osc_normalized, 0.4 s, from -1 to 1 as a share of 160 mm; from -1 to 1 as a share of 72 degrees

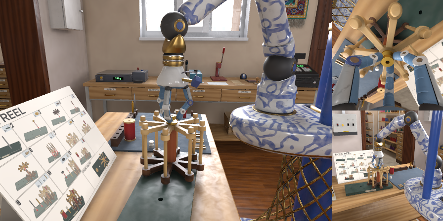R 450 252 197, 1 0 -100, 97 26 1, 24, tips 0 -20 145, 19 11 145, -11 13 146. Base. Camera 419 904 405, 7 -96 -28, -100 -8 0

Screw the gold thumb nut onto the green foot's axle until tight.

[-0.001, 0.000, -0.001, -0.004, 0.000, 0.669, 0.88, 0.000, 0.000, 0.000, 0.000, 0.000, 0.000, 0.016, -0.011, -0.014, 0.001, 0.002, 0.001]
